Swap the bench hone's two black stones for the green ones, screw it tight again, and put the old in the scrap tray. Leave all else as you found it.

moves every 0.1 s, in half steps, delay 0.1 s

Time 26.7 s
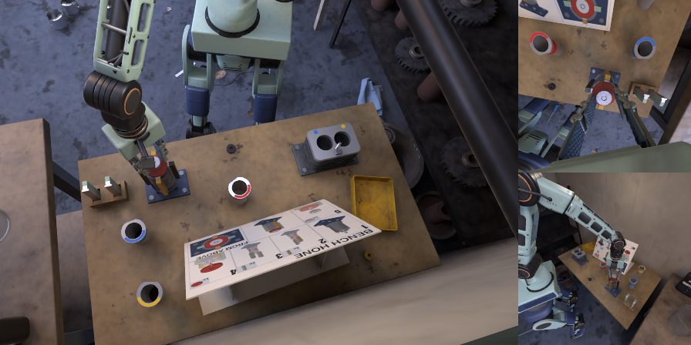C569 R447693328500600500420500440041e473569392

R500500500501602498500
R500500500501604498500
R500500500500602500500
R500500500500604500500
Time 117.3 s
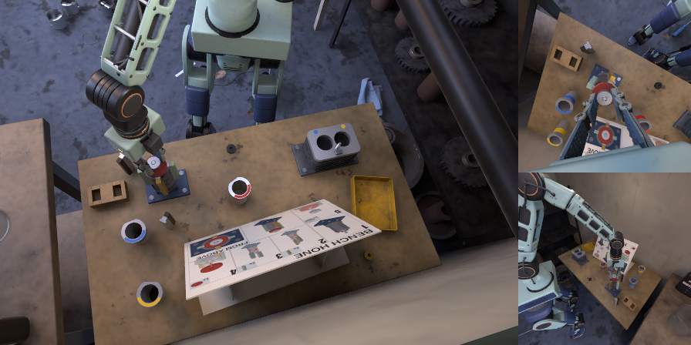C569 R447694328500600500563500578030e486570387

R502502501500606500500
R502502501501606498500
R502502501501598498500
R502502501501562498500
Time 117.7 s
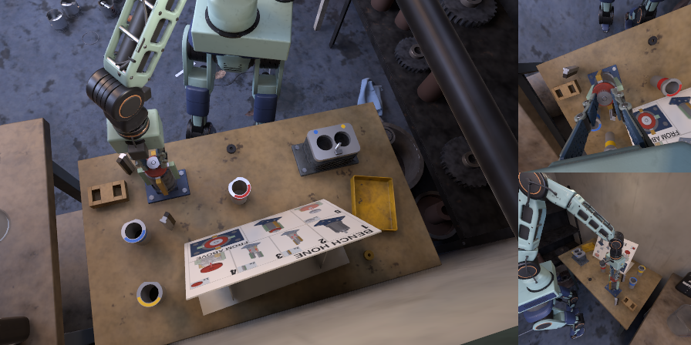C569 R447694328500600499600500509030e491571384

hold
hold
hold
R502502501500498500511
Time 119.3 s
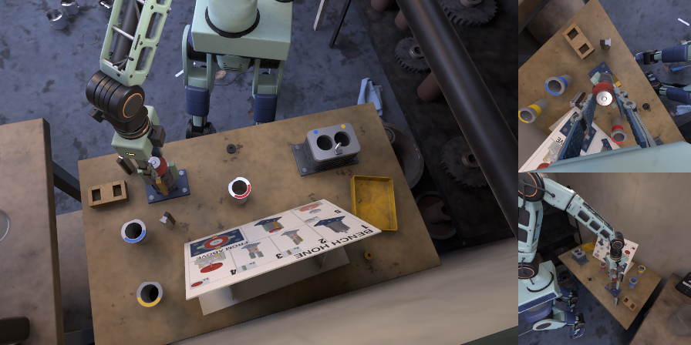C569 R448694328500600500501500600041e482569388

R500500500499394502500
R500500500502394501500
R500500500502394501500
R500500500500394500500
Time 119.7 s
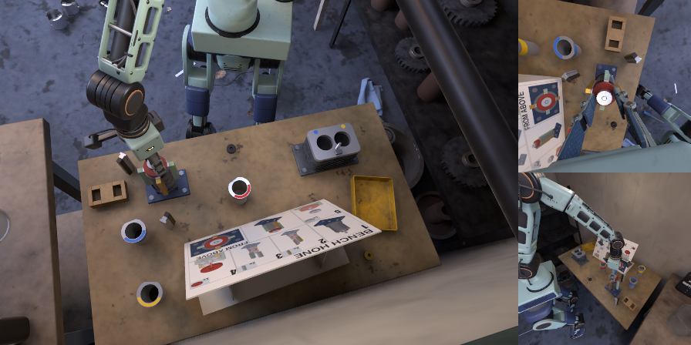C569 R448694328500600500430500571041e477569390

R500500500500394500500
R500500500501394503500
R500500500501394503500
R500500500500394500500
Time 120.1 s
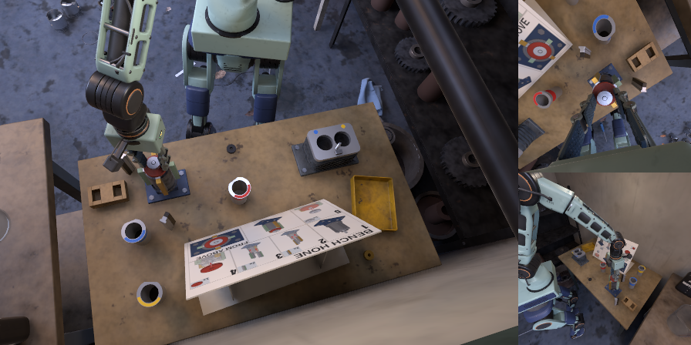C569 R448694328500600500400500499041e473569392

R498500499500394500500
R498500499502394501500
R500500500502394501500
R500500500500394500500
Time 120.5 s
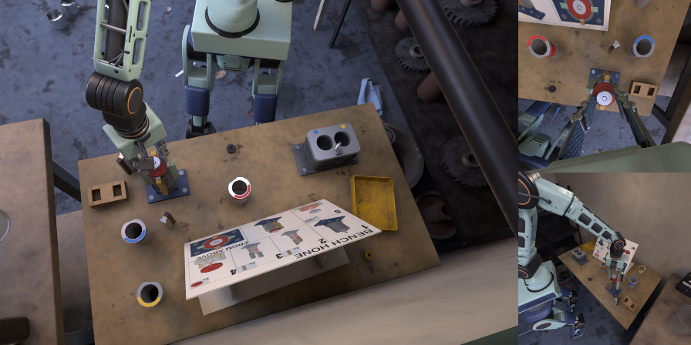C569 R448694328500600500430500428041e468569394

R499500502499394502500
R500500500499394502500
R500500500500394500500
R500500500502392501500
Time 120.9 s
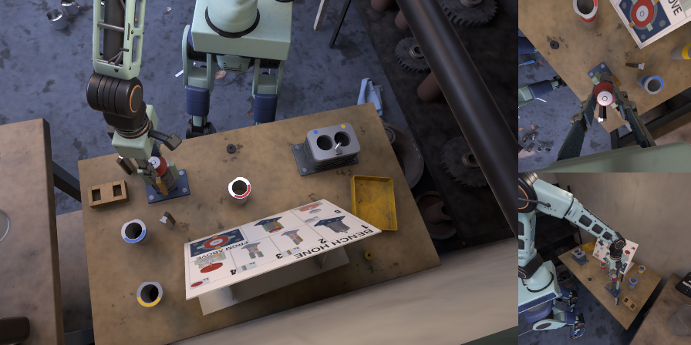C569 R448694328500600500503500400041e464570396

R500500500501400503485
R500500500499442502500
R500500500500488500500
R500500500501544498500
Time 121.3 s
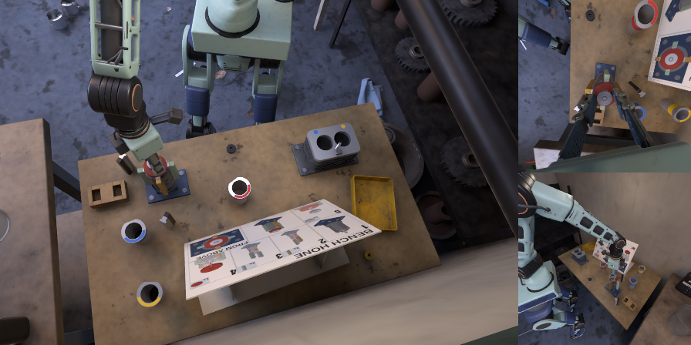C569 R448694328499600500563500423032e459571397

R500500500499586497500
R500500500498604499500
R500500500500606500495
R500500500500608500500
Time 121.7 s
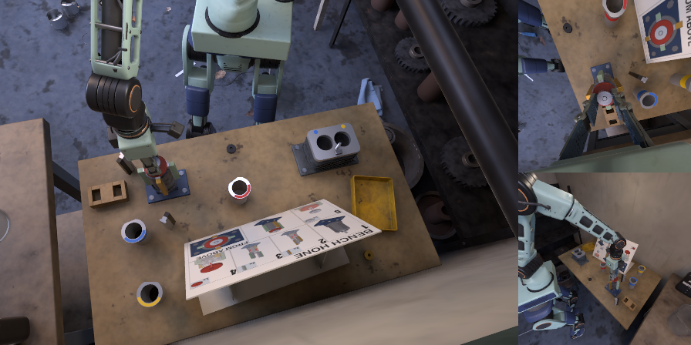C569 R448694328500600500517500401031e463570396

R500500500498606499500
R500500500498606499500
R500502500498604499500
R500502500501606498500
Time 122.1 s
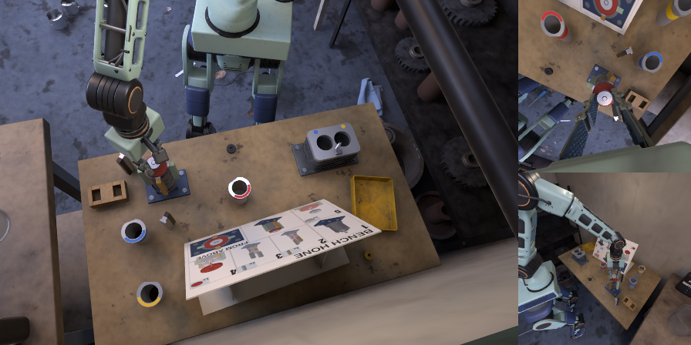C569 R447694328500600500441500420031e468569394

R500502500501608498500
R500502500499608497500
R500502500498606499500
R500502500500606500500
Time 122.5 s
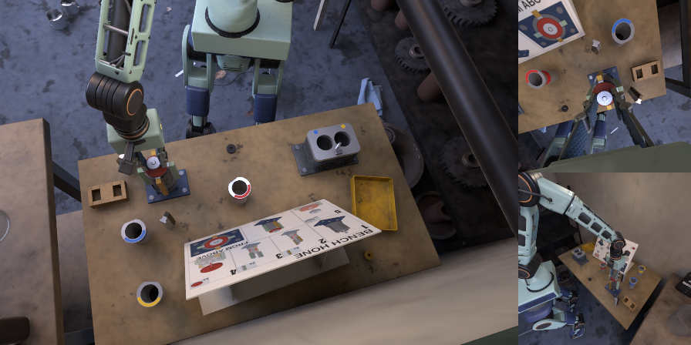C569 R447694328500600500401500486031e472569392

R500502500501606498500
R500502500499606497500
R500502500498606499500
R500502500498606499500
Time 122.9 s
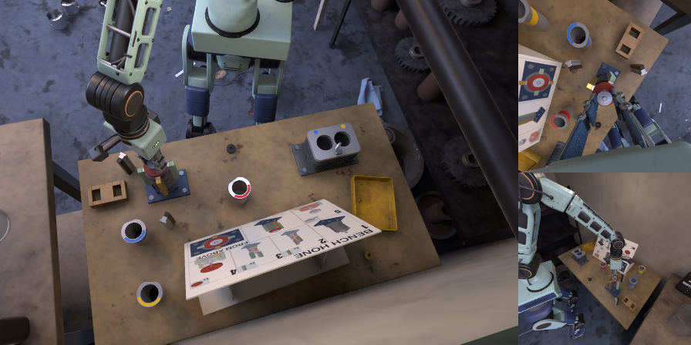C569 R448694328500600500421500561031e477569390

R500502500498606499500
R500502500499606497500e514502493
R500502500499604497500
R502502501500606500500
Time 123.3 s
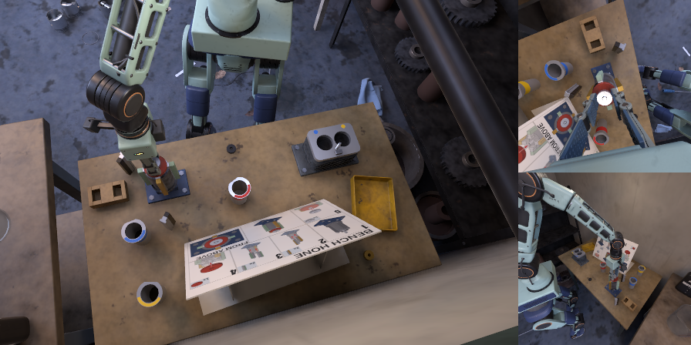C569 R447694328500600500489500599031e481569388

R502502501500606500500
R502502501500604500500
R502502501498606499500
R502502501498608499500
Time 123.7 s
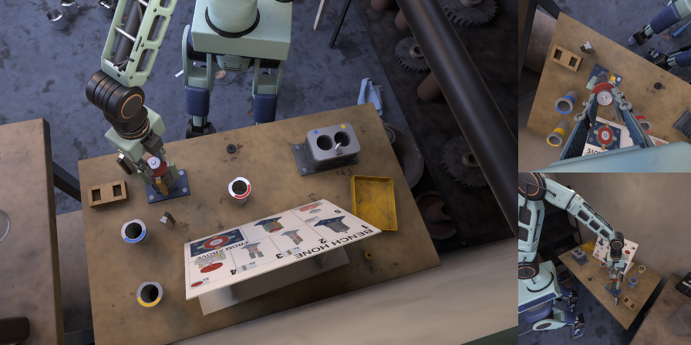C569 R447694328500600500562500578031e486570386

R502502501501606498500
R502502501501606498500
R502502501501600498500
R502502501500562500500
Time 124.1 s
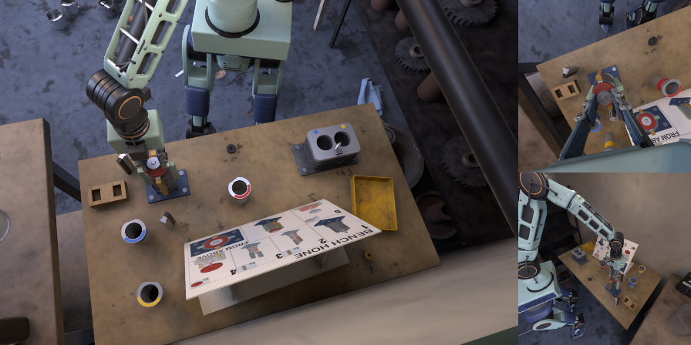C569 R447694328500600500600500510031e492572383

R502502501500522500500
hold
hold
R502502501501496498510
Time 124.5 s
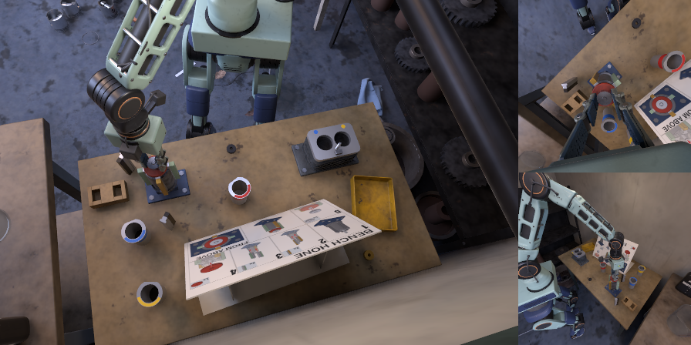C569 R447694328499600500598500481031e494573382

R502502501501488498500
R500500500500452500500
R498500499499414502500
R497500501499398502500
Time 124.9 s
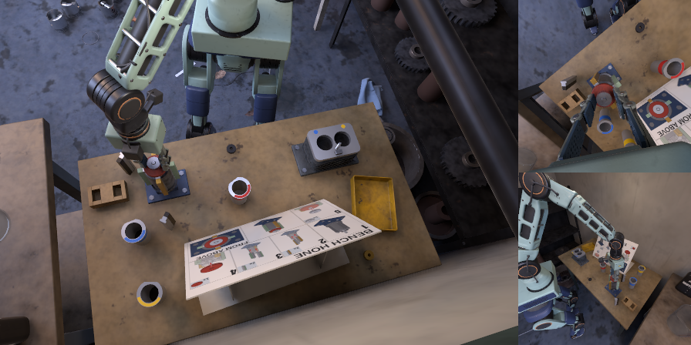C569 R448694328500600500600500497041e493572383

R500500500502394501500
R500500500502394501500
R498500499500394500500
R498498499499394502500
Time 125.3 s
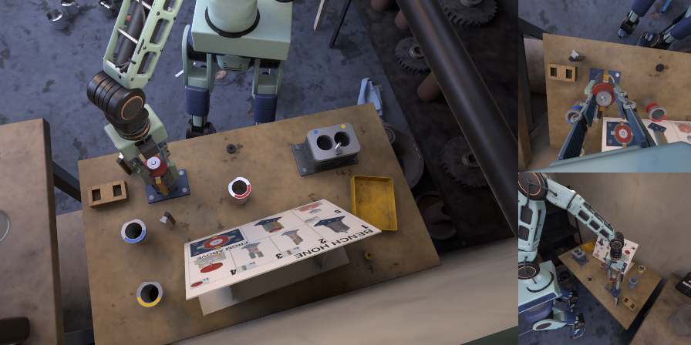C569 R448694328500600501573500568041e487571385

R500498500499396502500
R502500501500394500500
R500500500500394500500
R498500499500394500500
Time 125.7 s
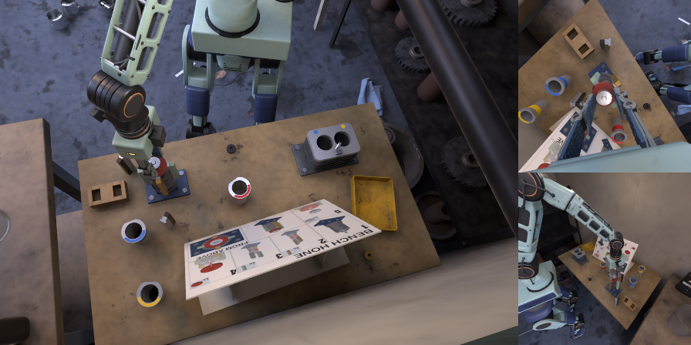C569 R448694328500600500502500600041e482569388

R500500500502394501500
R500500500501394503500
R500500500499394502500
R500500500500394500500
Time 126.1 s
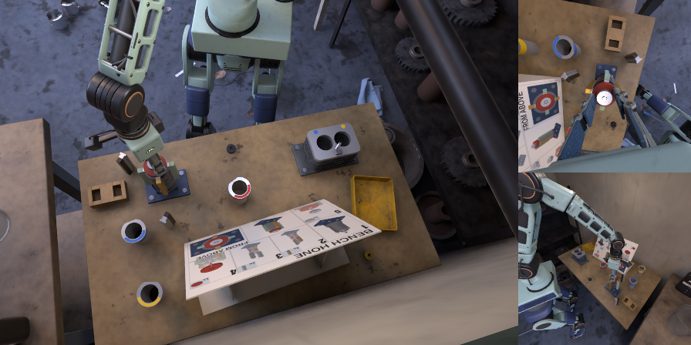C569 R448694328500600500429500571041e478569390

R500500500502396501500
R500500500502396501500
R500500500500394500500
R497500501500392500500
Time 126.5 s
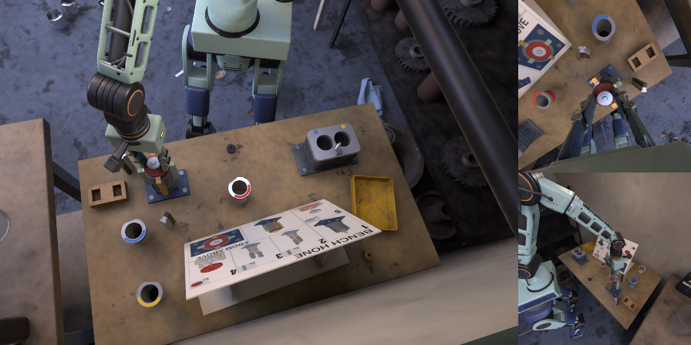C569 R448694328500600500400500500041e473569392

R500500500501396503500
R500500500501394503500
R500500500500394500500
R500500500500396500500
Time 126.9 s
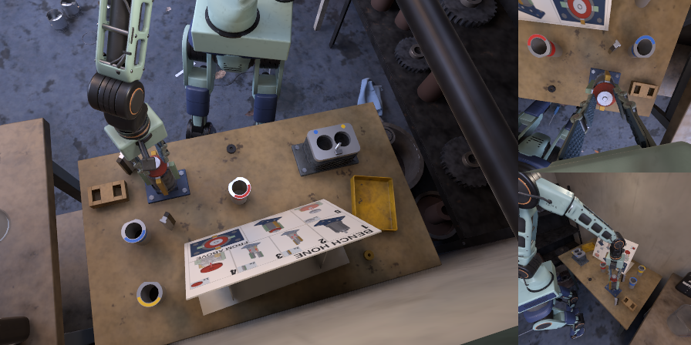C569 R448694328499600500431499427041e469569394

R500500500500396500500e471504512
R500500500501394503500
R498500499501394503500
R500500500500394500500
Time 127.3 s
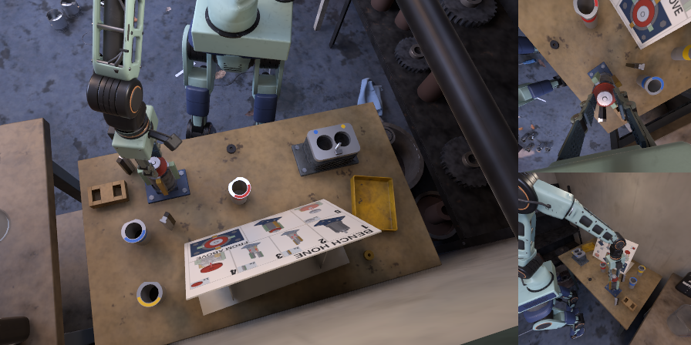C569 R447694328500600500503500400041e463570396

R500500500500400500460
R499500502500442500500
R502500501500490500500
R500500500500544500500
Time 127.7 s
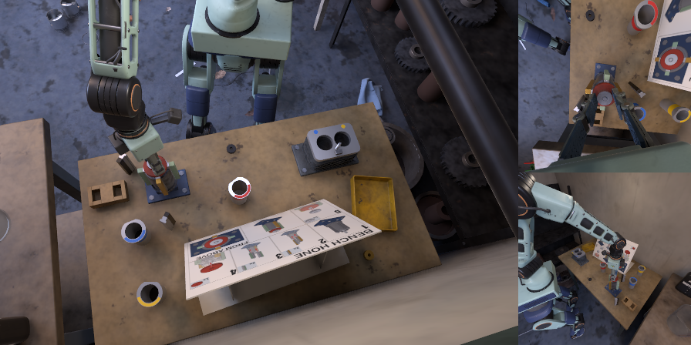C569 R448694328500600500564500423031e458571398

R500500500500584500500
R500500500501600498500
R500500500499604497500
R500500500498604499500
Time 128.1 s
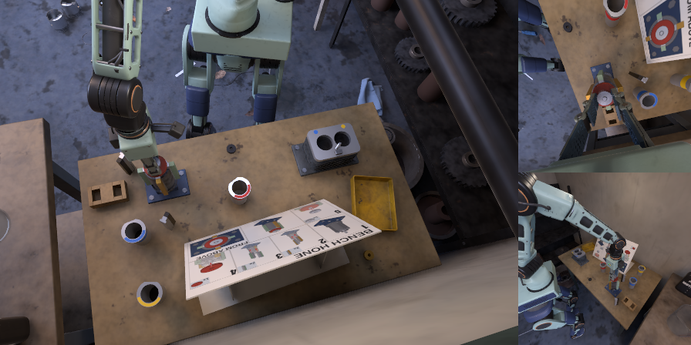C569 R448694328500600500518500402030e462570396

R500500500500602500500
R500500500498602499500
R500500500498604499500
R500500500498604499500
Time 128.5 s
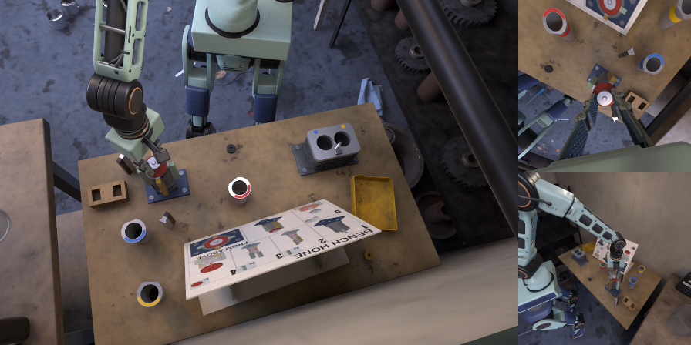C569 R448694328500600500444500417030e467569394

R500502500500606500500
R500502500500606500500
R500502500498602499500
R500502500499604497500
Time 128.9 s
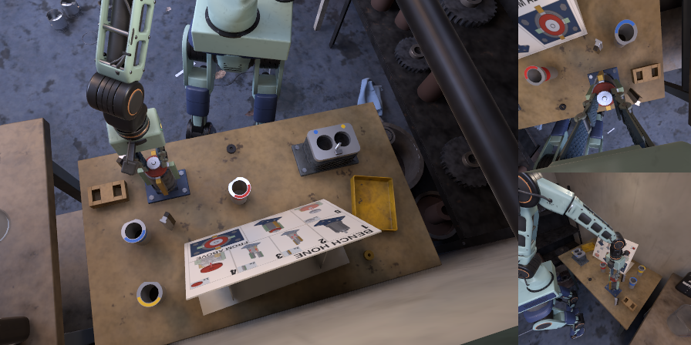C569 R448694328499600500402499480030e472569392

R500502500499604497500
R500502500499602497500
R500502500499600497500
R500502500499586497500
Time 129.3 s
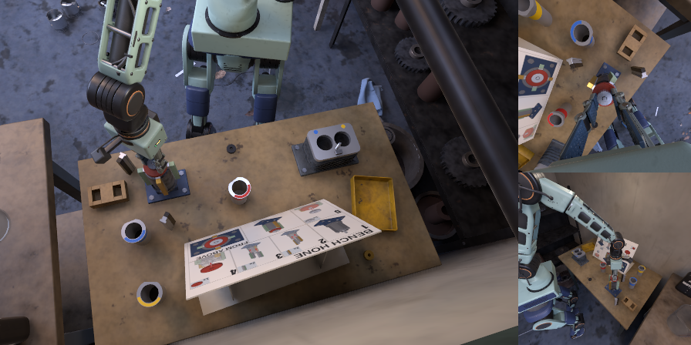C569 R448694328499600500416500555030e476569390

R500502500498570499500
R500502500498562499500
R500502500498560499500
R500500500501560498500
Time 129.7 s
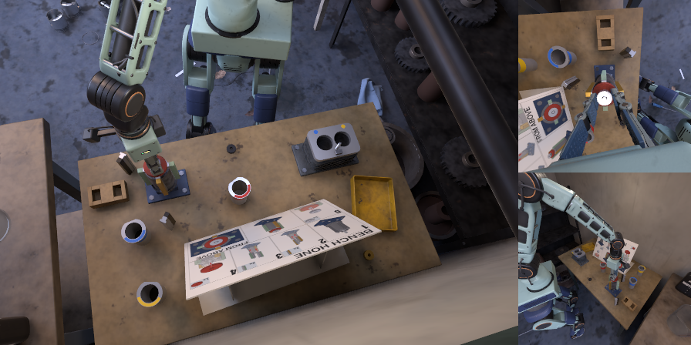C569 R448694328499600500458500591030e480569389

R500500500501560498500
R502500501500562500500
R502500501500560500500
R500500500500544500500
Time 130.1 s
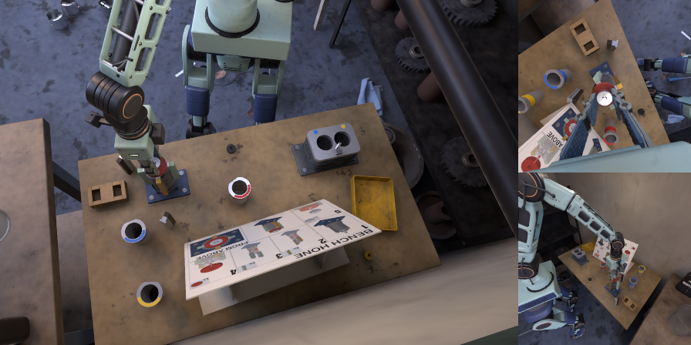C569 R448694328500600500502500600030e482570388

R500500500500484500500
hold
hold
hold
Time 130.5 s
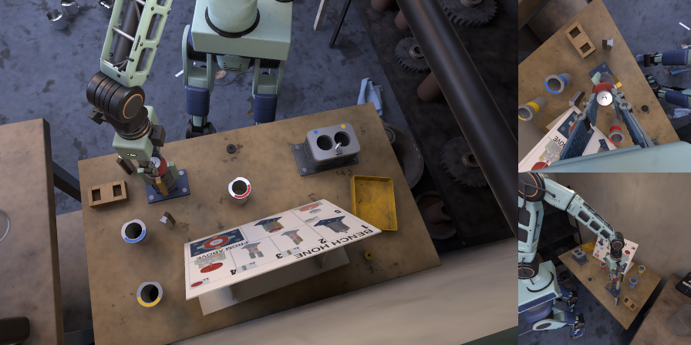C569 R447694328500600500506500600030e483570387

hold
R502498501500498500513
hold
R500498500
R498494499
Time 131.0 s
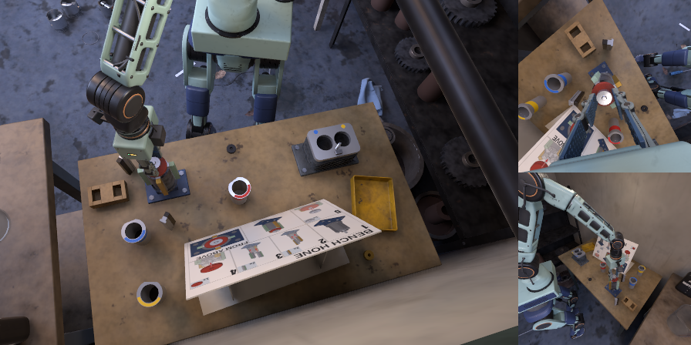C569 R448694328500600500506500600041e483570388

R498484499
R500472500500498500489
R500466500500496500500
R497468501500492500500
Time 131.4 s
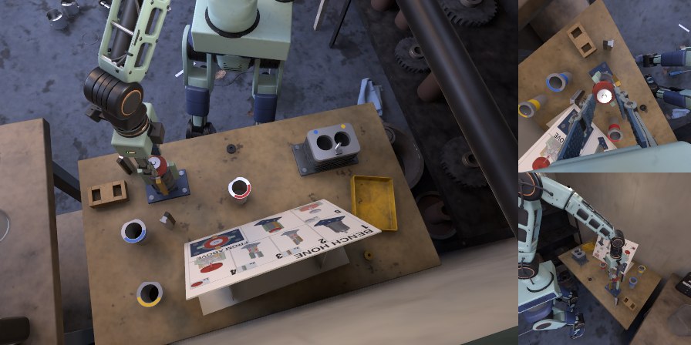C569 R448691328500600500505500600042e483569389

R493472503500482500500
R488476504500472500500
R481484504500466500500
R474494507502464501500
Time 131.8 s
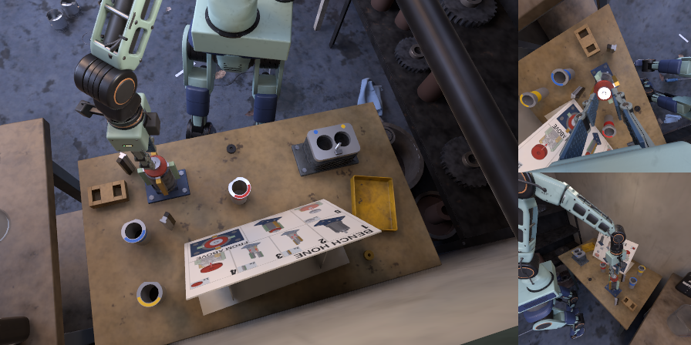C569 R446684329500600500492500600032e483567393

R468504508502462501500
R466510508500464500500
R462518511500464500500
R459522511500464500500
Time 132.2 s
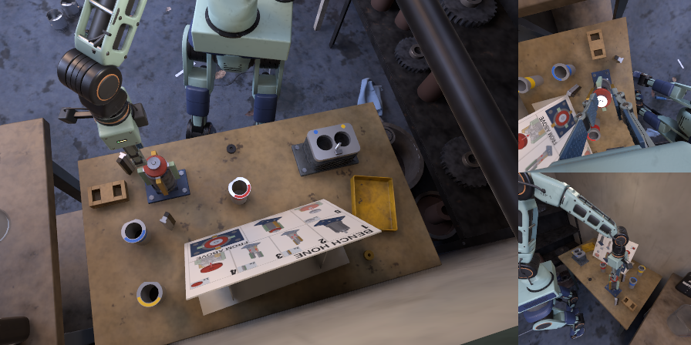C569 R440685330500600500465500594032e479567393

R456526512500462500500
R457528510500462500500
R457530510499464502500
R457532510499464502500
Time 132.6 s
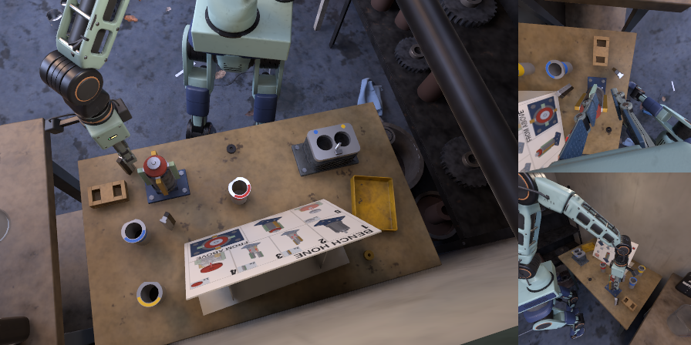C569 R431690333500600500440500580032e473570391

R463534509500464500500
R466536508502462501500
R471540507501462503500
R476540508499464502500
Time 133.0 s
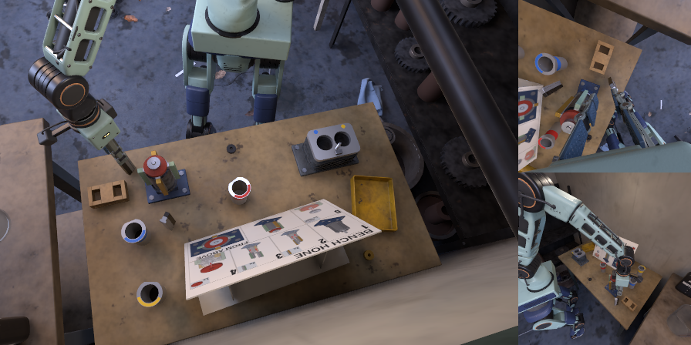C569 R423697335500600501420500560032e466573388

R484538506500470500500
R489534502500474500500
R496528499500484500500
R499522502
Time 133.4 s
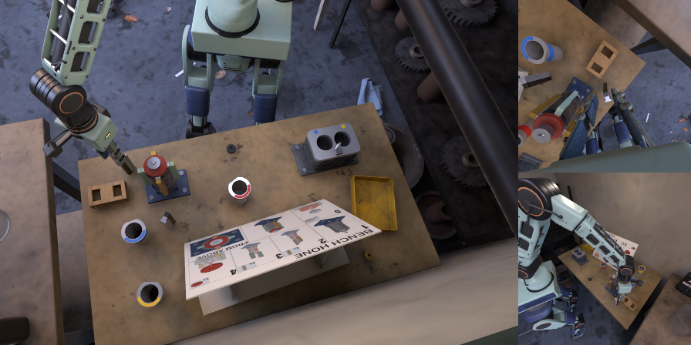C569 R419706336500600500408500540032e460577386

R500516500
R501510498
hold
hold
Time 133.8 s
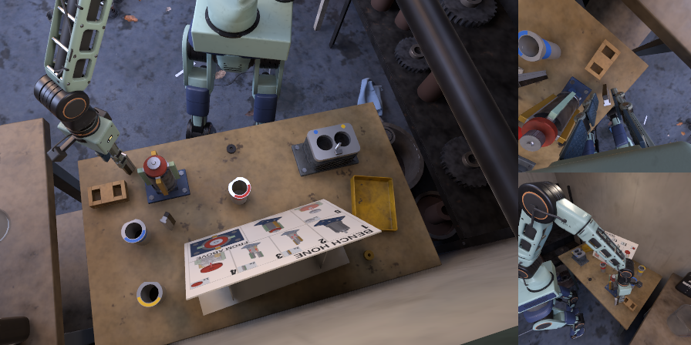C569 R418709336500600501407500538032e459578384

hold
R502508501
R502518501
R501530503
R502534504
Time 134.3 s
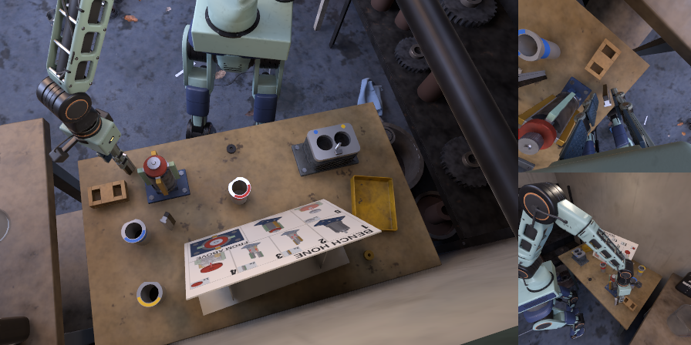C569 R419711336500600500407500538032e459579383

R502528501499498502500
R502520501
hold
R500502500
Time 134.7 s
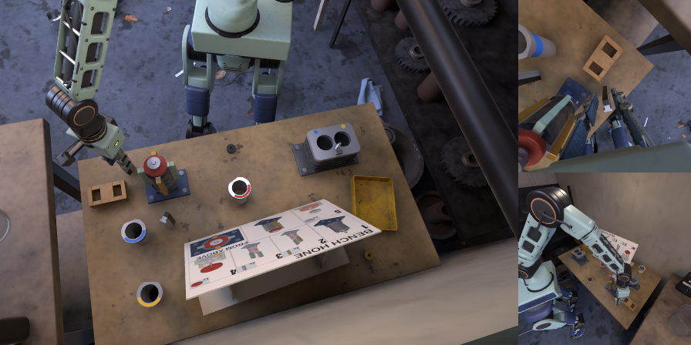C569 R419717336499600500407499537032e457582381

hold
R500500500500500500468
hold
hold
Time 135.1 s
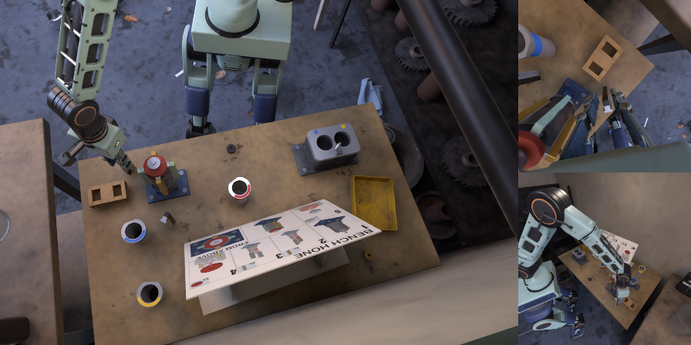C569 R419718336499600500407499537025e457582381

hold
hold
hold
hold
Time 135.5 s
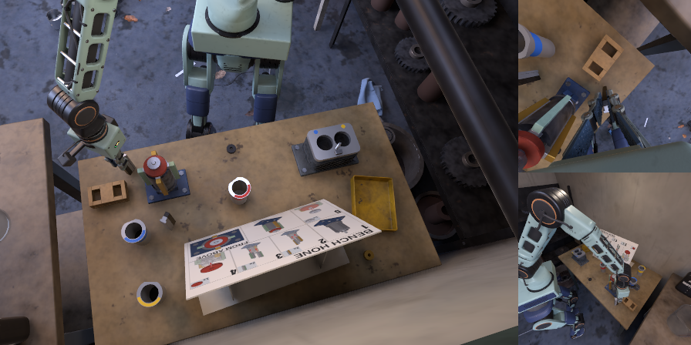C569 R419718337499600500407499537011e457582381

hold
R500484500
R500466500
R500436500
R500412500
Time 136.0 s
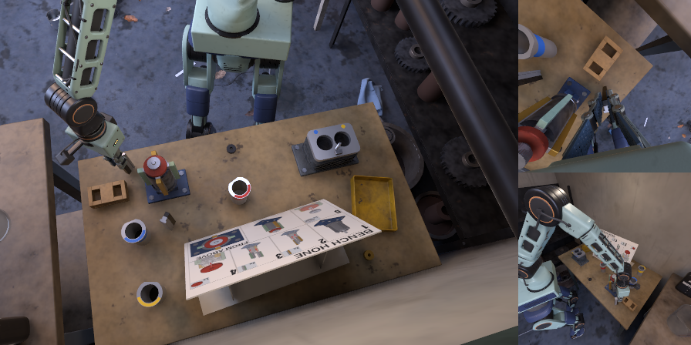C569 R419714336499600500407499537011e458580383

R500394500
R502388501
R509392501
R521394502
